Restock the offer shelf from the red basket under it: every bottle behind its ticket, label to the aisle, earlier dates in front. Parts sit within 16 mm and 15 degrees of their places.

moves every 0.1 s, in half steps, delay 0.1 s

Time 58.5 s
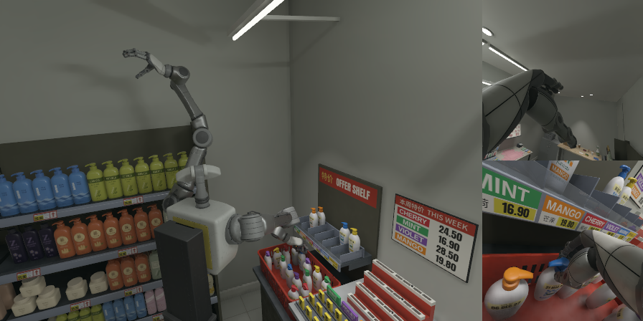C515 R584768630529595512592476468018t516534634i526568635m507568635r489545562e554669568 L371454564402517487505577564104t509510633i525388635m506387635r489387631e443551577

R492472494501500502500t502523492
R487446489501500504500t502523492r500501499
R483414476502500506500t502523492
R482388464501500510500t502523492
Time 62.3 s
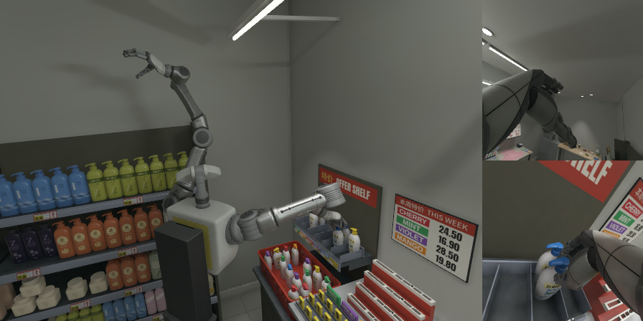C515 R630701588527595515595476479031t515527634i526575635m507575635r489546562e592615512 L371454564402517487505577564104t509510633i525388635m506387635r489387631e443551577

R506460507m500501500r500498507
R508444508m500499500r500499505
R504440505i500499500
R483458498501502498500
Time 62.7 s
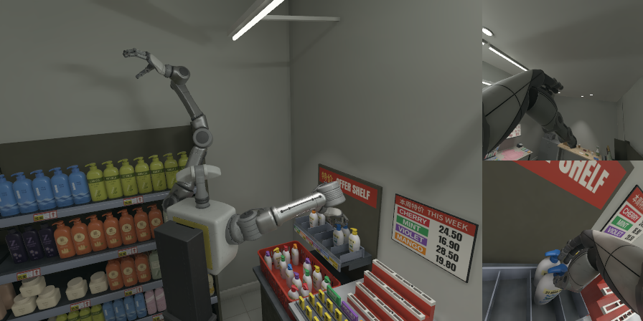C515 R632693590527595515595476479036t514525634i526577635m507577635r489543570e592611510 L371454564402517487505577564104t509510633i525388635m506387635r489387631e443551577

R460484490r500500501e495484504
R434518481501502498500
R418546475499504496500
R412574475499504496500
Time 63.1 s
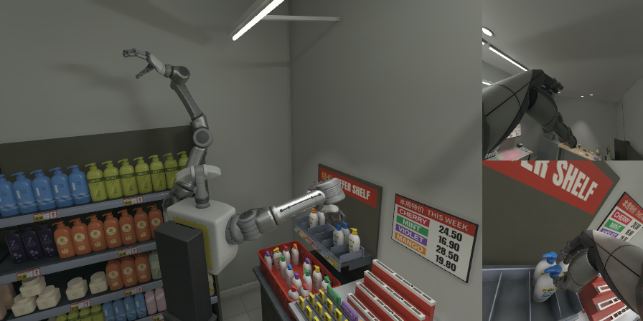C515 R622692587529595515594475478035t514525634i526576635m507577635r489543571e591610511 L371454564402517487505577564104t509510633i525388635m506387635r489387631e443551577

R415594478499504498500
R422608480500504500500
R429614484
R439618488500502500500
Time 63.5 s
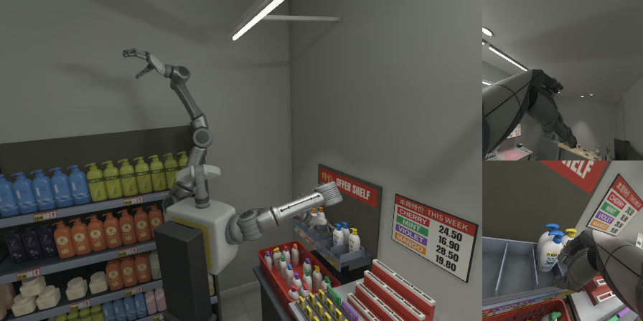C515 R606712583531594515593473475035t514525634i526576635m507577635r489543571e591621521 L371454564402517487505577564104t509510633i525388635m506387635r489387631e443551577

R445620490
R455624494
R466622499
R480612503
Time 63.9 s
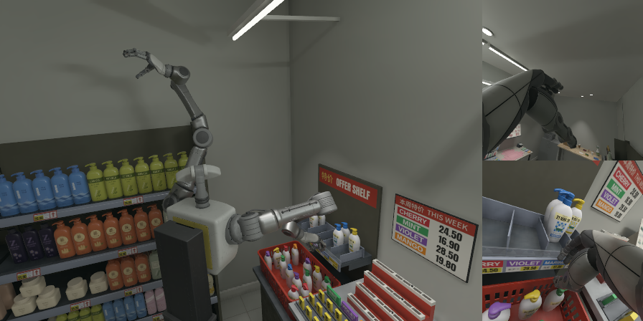C515 R596738582531594514593473474035t514525634i526576635m507577635r489543571e589640533 L371454564402518487505577564104t509510633i525388635m506387635r489387631e443551577

R492594508
R502570508501498502500
R507548509
R508528506501498502500
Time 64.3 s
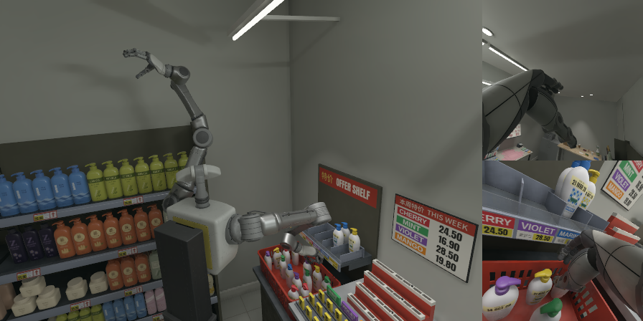C515 R595757584530594514593474475035t514525634i526576635m507577635r489543571e586652537 L371454564402517487505577564104t509510633i525388635m506387635r489387631e443551577

R503516503
R501506502
R500500500
hold
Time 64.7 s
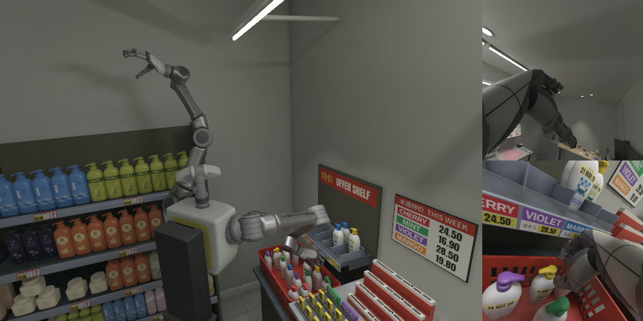C515 R596761585529594515594475476035t514525634i526576635m507577635r489543571e585654537 L371454564402517487505577564104t509510633i525388635m506387635r489387631e443551577

hold
R505514503500498500500
R510530508
R513540509499498502500
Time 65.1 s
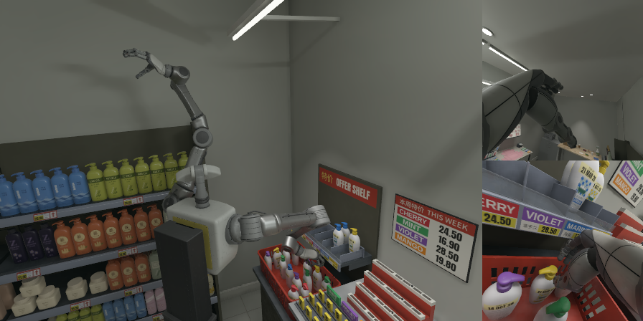C515 R597763585529595515594475476035t514525634i526576635m507577635r489543571e584657538 L371454564402517487505577564104t509510633i525388635m506387635r489387631e443551577

R511538509t500501500i500498500m500499500
R507532504500498500500t501505500i500495500m500495500
R502524501t501508500i500492500m500492500
R501514502t502510500i500495500m500490500
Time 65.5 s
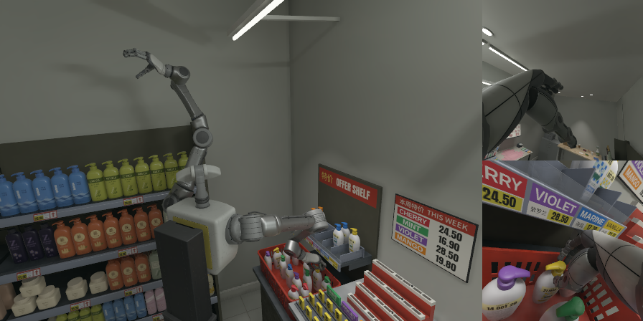C515 R600771587528595514594475477029t515528634i526573635m507574635r489543571e583662539 L371454564402517487505577564104t509510633i525388635m506387635r489387631e443551577

R498508501t501503500i500495500m500495500
Rt500497500i500499500
R498502499t500507498i499494498m500497498r500500499
Rt502517495i498491497m500493497r500500497
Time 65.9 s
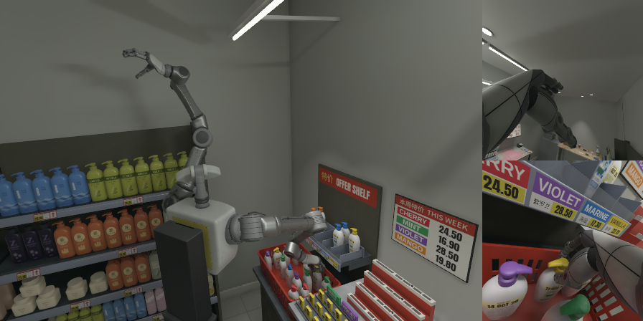C515 R600772587528595515594475477022t515530634i526569636m507568635r489543571e582663539 L371454564402518487505577564104t509510633i525388635m506387635r489387631e443551577

R500498500t503525492i498489496m499490496
R498486499t502523492r500500497
R498474499t502523492i498488496m499490496r500500497
R498470499t502523492r500500497
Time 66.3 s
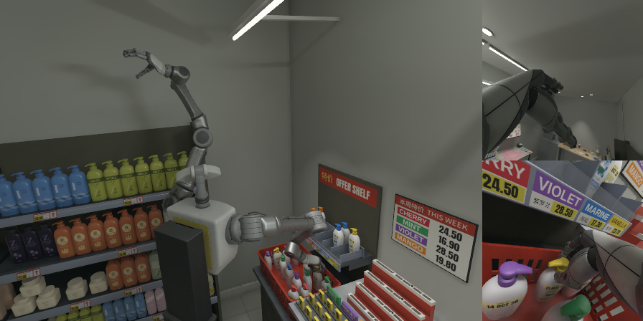C515 R600772587528595515594476478018t516533634i525568635m506567635r489543568e583661539 L371454564402517487505577564104t509510633i525388635m506387635r489387631e443551577

R495476497t502523492r500500497
R495484497t502523492r500501497
R498490499t502523492r500501497
Rt502523492r500501497
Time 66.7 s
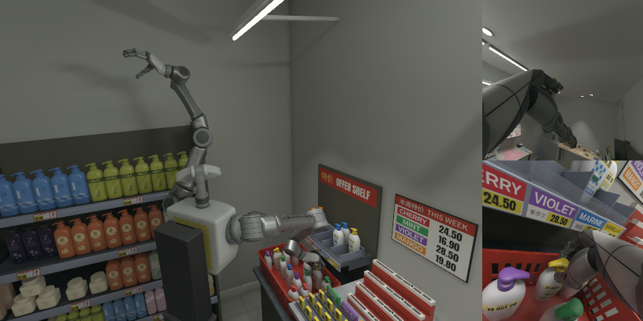C515 R600768587528595515594475478018t516533634i525568635m506567635r489544564e584659538 L371454564402517487505577564104t509510633i525388635m506387635r489387631e443551577

Rt501523492
R496492499t501523492r500501498
R492476494t501523492e501486504
R486452487501502498500t501523492r500502499e508468498
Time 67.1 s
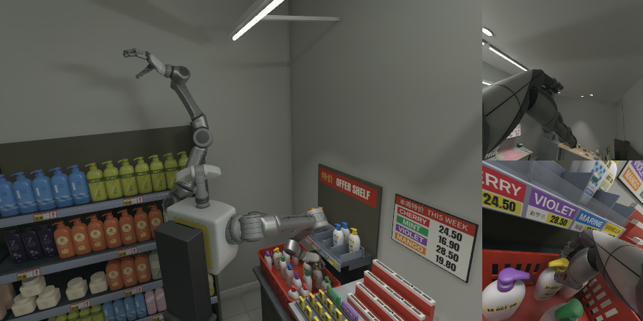C515 R599767587528595515594476478018t516533634i525568635m506567635r489545561e584658538 L371454564402517487505577564104t509510633i525388635m506387635r489387631e443551577

R483422476501504498500t501523492e517444487
R483396467500504500500t501523492
R496378464499504502500t501523492
R508372462497502505500t501523492
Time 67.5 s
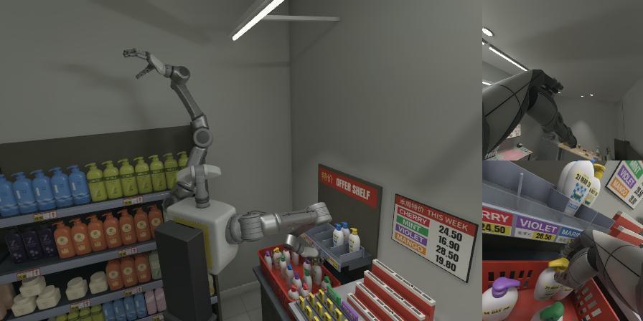C515 R597751581529595515594475476018t516533634i525568635m506567635r489547560e589643532 L371454564402517487505577564104t509510633i525388635m506387635r489387631e443551577

R517370462496500507500t501523492
R521370463494500510500t501523492
R525368464494500510500t500523492
R528370465494500508500t500523492
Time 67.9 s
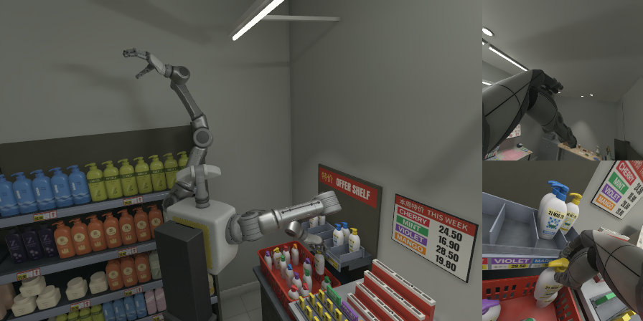C515 R601725574524596512595480476018t516533634i525568635m506567635r489547560e593622514 L371454564402517487505577564104t509510633i525388635m506387635r489387631e443551577

R534372466494500508500t500523492
R541376468494498508500t500523492
R553390473t500523492e490448418
R564410482498498501500t500523492
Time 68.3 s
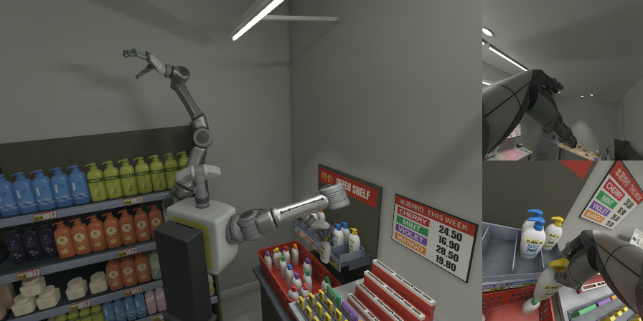C515 R609699567518598509596485478018t516533634i525568635m506567635r489547560e592608494 L371454564402517487505577564104t509510633i525388635m506387635r489387631e443551577

R571444495501498496500t500523492
R579472507504498491500t500523492
R579502515507498488500t500523492
R572520520507498488500t499523492
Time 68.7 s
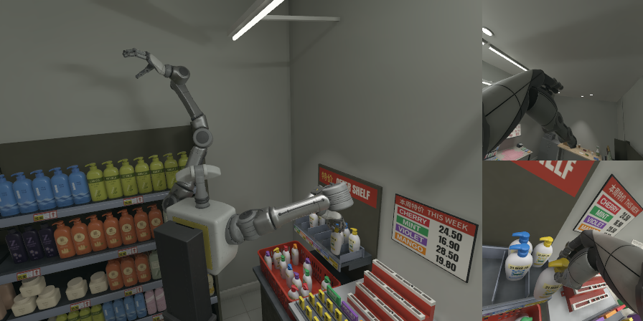C515 R625690566521597510596482479018t516533634i525568635m506567635r489547560e592607489 L371454564402517487505577564104t509510633i525388635m506387635r489387631e443551577

R554532516508498490500t499523492
R536534511506498492500t499523492
R516532506t499523492i499489497
R502526501t499523492
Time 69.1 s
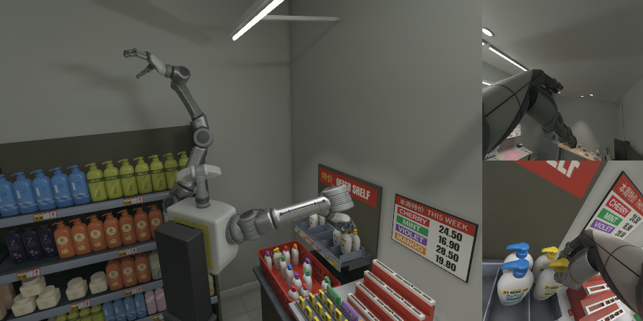C515 R636697569526596514595477479018t516533634i525568635m506567635r489547560e593611493 L371454564402517487505577564104t509510633i525388635m506387635r489387631e443551577

R498518501501500498500t499523492
R498510499t499523492
Rt499523492
R496498499t499522492
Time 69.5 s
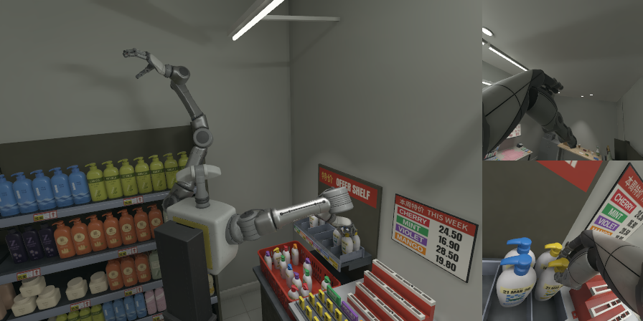C515 R637701569527595514595476479018t516533634i526568635m506567635r489547560e594613494 L371454564402517487505577564104t509510633i525388635m506387635r489387631e443551577

Rt499522492
Rt499522492
R496500501t499517494i498491497m500493497
Rt499506498i499497499m500498499
R498498499t500499500i500501500m500501500
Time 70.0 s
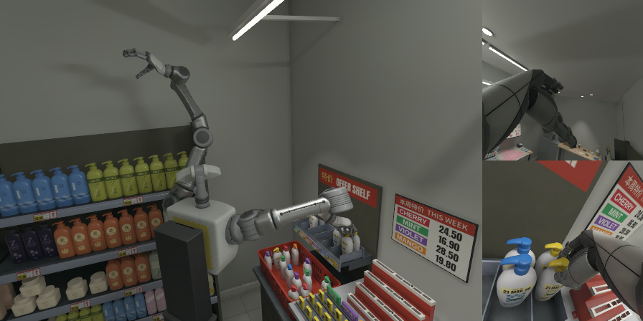C515 R637701569527595515595476479019t516532633i526568635m506568635r489547560e594613494 L371454564402517487505577564104t509510633i525388635m506387635r489387631e443551577

R498498499
Rt500499500
Rt500499500i500501500m500501500
R496496499t500497500i500503500m500503500
R496494499t499493500i500507500m500507500r500499503
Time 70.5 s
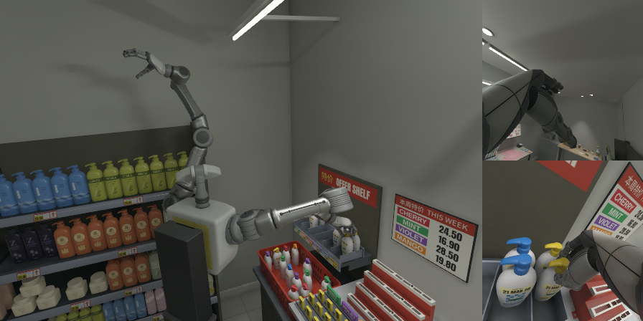C515 R637701569527595515595476479024t515530634i526571636m506570635r489547560e594613494 L371454564402517487505577564104t509510633i525388635m506387635r489387631e443551577

R498490501t499495500m501508500r500499506
R501476504i500503500m501507500r500499506
R502458506m501502501r500499506e495482497
R502444508r500498505e493476496
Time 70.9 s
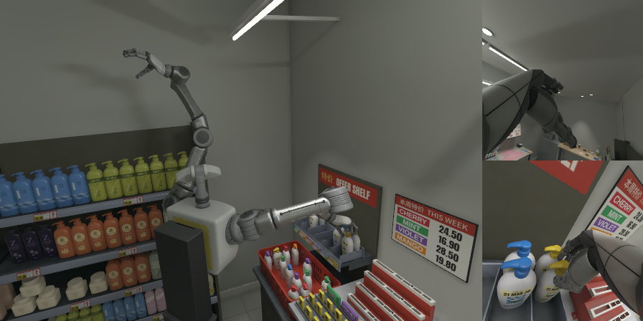C515 R637697570527595515595476479036t514525634i526576636m507578635r489545567e593611493 L371454564402517487505577564104t509510633i525388635m506387635r489387631e443551577

R497440511500498500500m500498500r500498504
R476458519498490501500
R452484528496482501500
R426512541496474501500
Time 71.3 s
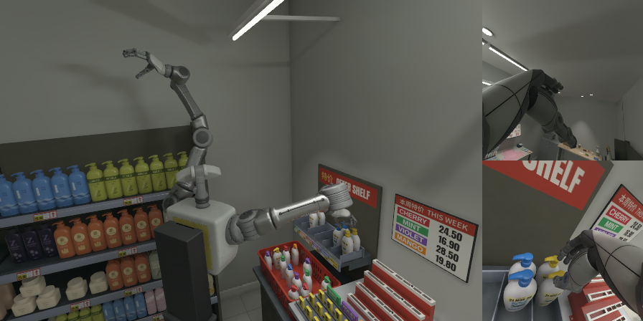C515 R633689574525596515596477486035t514525634i526576636m507577635r489543571e592607492 L371454564402517487505577564104t509510633i525388635m506387635r489387631e443551577

R407530553497466503500
R398546559495462504500
R397556562495460504500e501514562
R401564563495460504500e499518571
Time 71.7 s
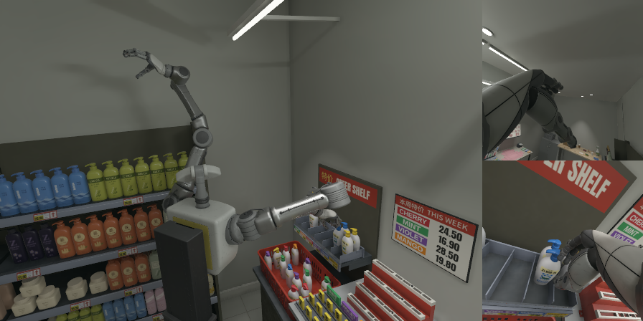C515 R613698587519597518597478512035t514525634i526576636m507577635r489543571e592609501 L371454564402517487505577564104t509510633i525388635m506387635r489387631e443551577

R406568565495460504500
R410572566495460504500
R410572566495460504500
R412574566494460502500
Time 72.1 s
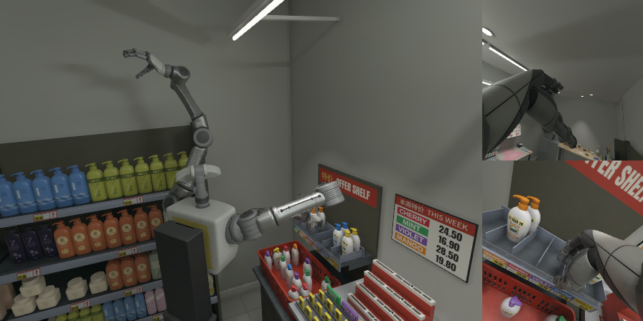C515 R595713601512598518590482540035t514525634i526576636m507577635r489543571e591616517 L371454564402517487505577564104t509510633i525388635m506387635r489387631e444551577

R413576568494462502500e480544586
R415576567494462502500
R415576567494460500500
R415578567494460500500
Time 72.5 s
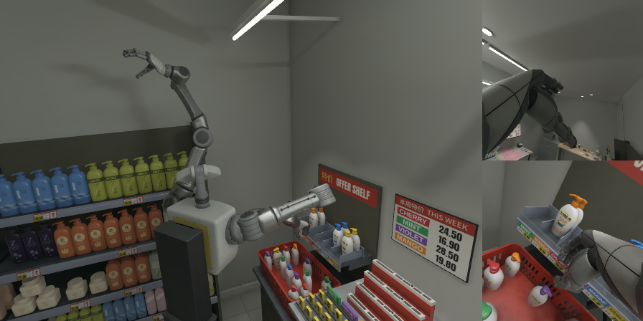C515 R577730615507599515575485564035t514525634i526576636m507577635r489543571e587626534 L371454564402517487505577564104t509510633i525388635m506387635r489387631e443551577

R417578567494462500500
R419578566496462499500
R421578566496462499500
R427572560495466497500
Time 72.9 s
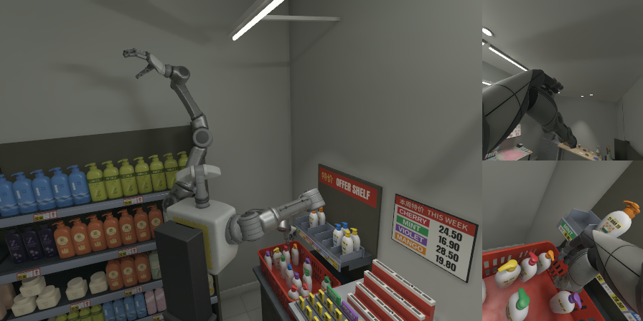C515 R560747629503599511554489583035t514525634i526576636m507577635r489543571e578638550 L371454564402518487505577564104t509510633i525388635m506387635r489387631e443551577

R437564551497472497500e451548557
R452548536499480498500e460538542
R468536526500486500500
R481522516500490500500
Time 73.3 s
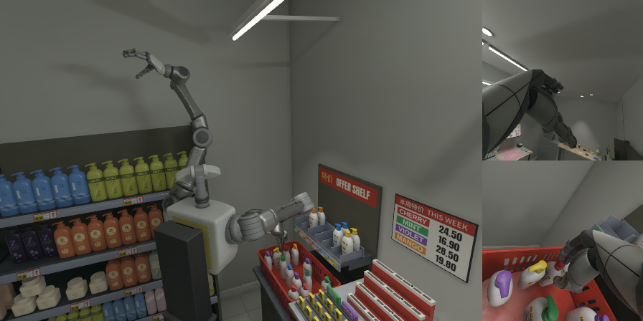C515 R549758637503600509540490591035t514525634i526576636m507577635r489543571e570646560 L370454564402518487505577564104t509510633i525388635m506387635r489387631e443550577

R490514507
R497504503
R498500501500500500500
hold
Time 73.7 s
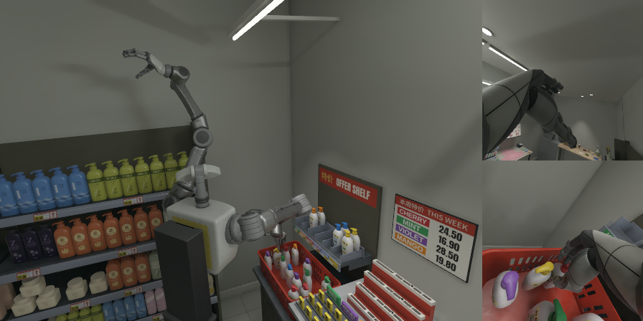C515 R548761639503600509538491592035t514525634i526576636m507577635r489543571e569648561 L371454564402517487505577564104t509510633i525388635m506387635r489387631e443551577

hold
R489512505499496498500
R480528512499492498500
R481538514500490500500
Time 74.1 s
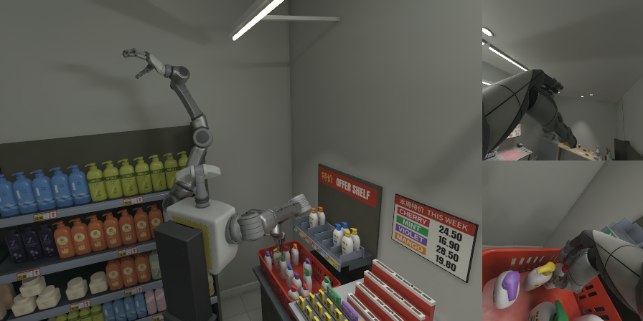C515 R546763640503600509535491593035t514525634i526576636m507577635r489543571e566650563 L371454564402517487505577564104t509510633i525388635m506387635r489387631e443551577

R486540510500492500500i500498500m500498500
R491534505t501503501i500494500m500495500
R494528502t501507501i500491500m500492500
R500518500t502510501i500494500m500490500
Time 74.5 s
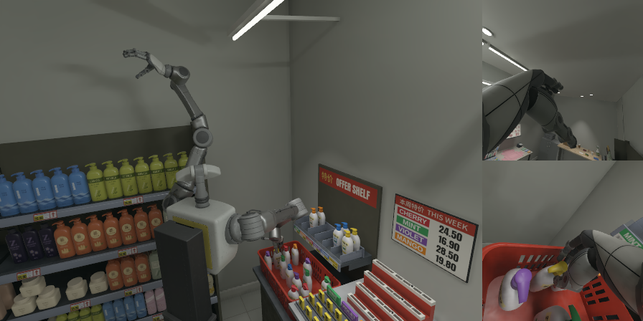C515 R544771642503600508532491594027t515528634i526571636m507572635r489543571e563657564 L371454564402518487505577564104t509510633i525388635m506387635r489387631e443551577

R499510498t501505500i499494500m500495500
Rt500501500i499498500m500499500
Rt501509497i499494498m500496498r500500499
Rt502519493i499490496m500492496r500500497
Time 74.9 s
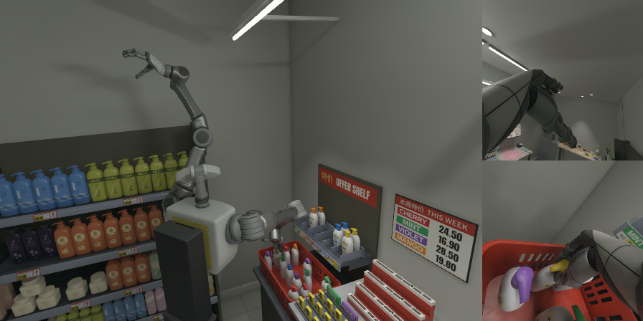C515 R544772642503600509532491594020t515532635i526567636m507568635r489543571e563658564 L371454564402518487505577564104t509510633i525388635m506387635r489387631e443551577

Rt502525491i498488495m499489495
R499486498t502523492r500500497
R499474498t502523492i497487496r500500497
R499470498500502500500t502523492r500500497
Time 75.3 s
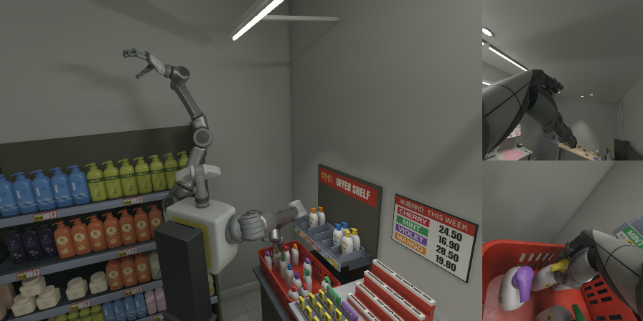C515 R544771642503600508532491594018t516533634i526567635m506567635r489543567e563657564 L371454564402517487505577564104t509510633i525388635m506387635r489387631e443551577

R497474497t502523492r500500497
Rt502523492r500501497
Rt502523492r500501497
R499496498t501523492
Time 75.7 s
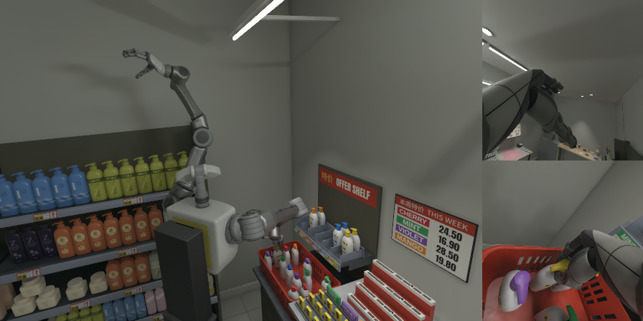C515 R544768642503600508533491594018t516533634i525567635m506567635r489544563e564654564 L371454564402518487505577564104t509510633i525388635m506387635r489387631e443551577

Rt501523492r500501498
Rt501523492
Rt501523492r500501499
R498484494501502502500t501523492r500502499
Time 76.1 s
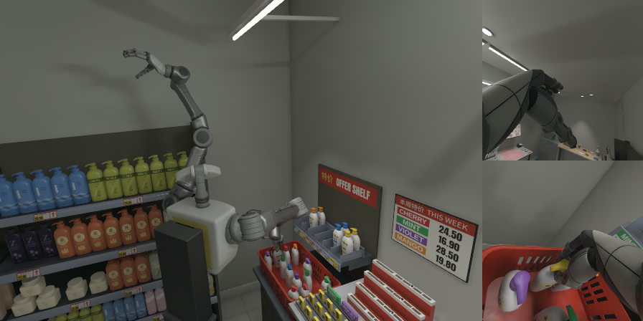C515 R544768642503600508533491594018t516533634i525567635m506567635r489545561e564654564 L371454564402517487505577564104t509510633i525388635m506387635r489387631e443551577

R500462492502508501500t501523492
R504434484504518505500t501523492
R511406474506530507500t501523492
R525390462508538508500t500523492
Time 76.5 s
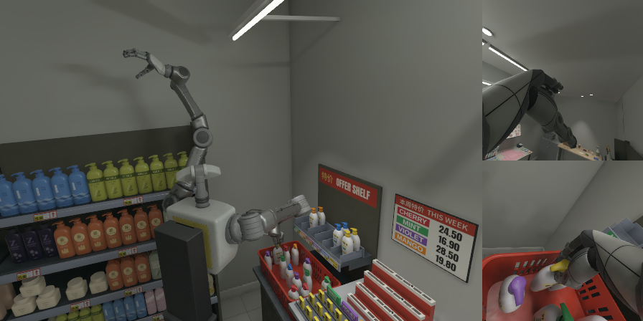C515 R545756639501599511545490589018t516533634i525567635m506567635r489547560e570647560 L371454564402517487505577564104t509510633i525388635m506387635r489387631e443551577

R540384456509544504500t500523492e541430460
R554388448506548500500t500523492e534426459
R562396439503548497500t500523492e530428458
R566408430499546496500t500523492
